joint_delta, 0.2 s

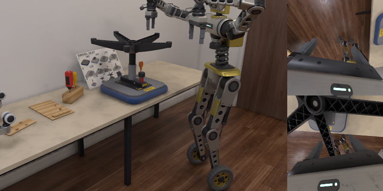R joints 104 65 -79 103 -79 112 81, 403 -327 1165, 0 0 -100, -65 -76 0, 85. L joints -13 127 24 95 126 -93 18, 388 382 1222, 0 0 -100, 0 -100 0, 110. Torso joints 473. Base. Camera 1103 1780 1528, -28 -88 -38, -96 29 2

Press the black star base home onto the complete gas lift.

done
